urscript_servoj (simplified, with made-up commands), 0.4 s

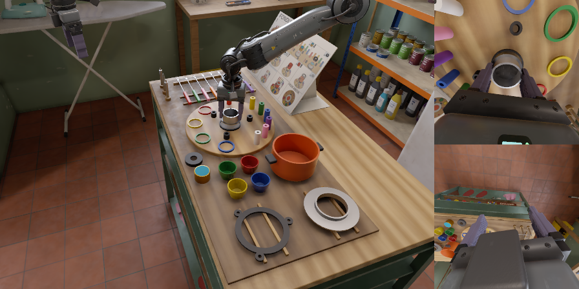R joints 25 -6 -14 79 1 -105 15, 554 -106 318, 0 0 -100, 0 -100 0, 94. L joints -26 28 -31 101 -17 -63 -80, 163 194 73, 0 0 -100, 70 -71 0, 58. Torso joints 771. Base. Camera 745 921 735, -44 -61 -65, -81 58 0
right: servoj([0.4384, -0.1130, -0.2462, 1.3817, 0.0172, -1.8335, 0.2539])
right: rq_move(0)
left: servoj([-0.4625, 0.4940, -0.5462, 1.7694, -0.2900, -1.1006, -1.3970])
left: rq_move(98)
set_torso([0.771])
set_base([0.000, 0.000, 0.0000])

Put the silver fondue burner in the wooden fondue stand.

left: servoj([-0.4198, 0.4831, -0.5933, 1.6830, -0.2498, -1.0516, -1.4106])
left: rq_move(117)
set_base([0.000, 0.000, -0.0003])
